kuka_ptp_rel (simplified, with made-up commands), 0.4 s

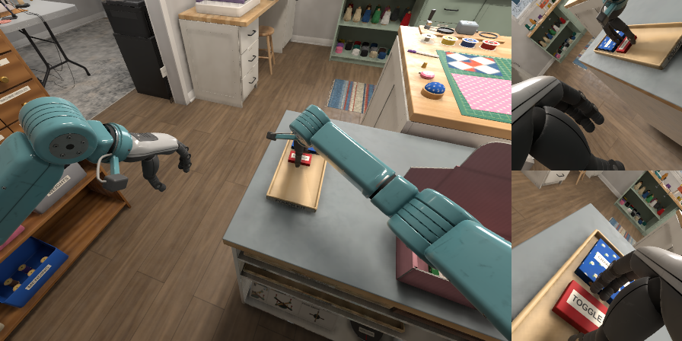R joints 62 10 -50 63 12 -76 58, 668 -139 833, 2 -1 -100, 95 -32 2, 56, tips 15 11 125, 21 82 125, 4 83 125. L joints 45 43 -30 123 54 -83 15, 483 181 951, 4 -3 -100, -82 58 -5, 49, tips 15 -15 125, 21 -79 126, 4 -79 125. Torso joints 277. Base. Head 0 48. Camera 159 0 1330, 67 0 -74, 0 -100 0

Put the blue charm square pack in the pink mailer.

R: PTP_REL {A1 -0.62, A2 -0.24, A3 -0.14, A4 -1.38, A5 -0.28, A6 1.90, A7 -0.25}
R: GRIP(56.1)
